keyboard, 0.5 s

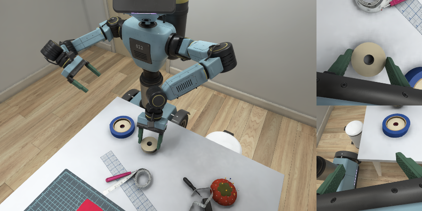R -311 613 733, 72 66 -21, -29 1 -96, 110. L -34 712 459, -14 92 -37, -94 0 35, 71. Camera 1506, 0 73 69, 100 0 0

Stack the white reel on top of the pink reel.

L> a55 r49 w44 e10 x6
